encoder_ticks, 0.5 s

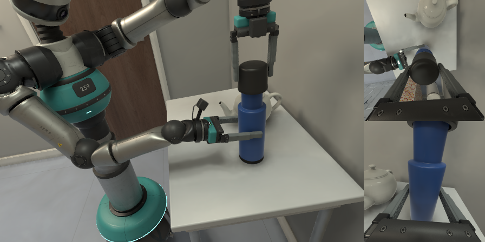R joints 30 -10 -42 73 -154 23 -12, 527 240 122, 65 74 -17, 75 -66 0, 73. L joints 112 30 -105 49 -73 100 149, 528 240 287, 0 0 -100, 76 65 0, 72. Torso joints 179. Camera 752 -246 512, -61 58 -55, 75 64 -16
2394,1937,1570,2883,299,2305,1908,73,3327,2384,853,2610,1217,3184,3747,72,179

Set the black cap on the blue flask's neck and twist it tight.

2392,1938,1569,2881,301,2303,1907,63,3310,2396,852,2636,1212,3160,3758,62,179
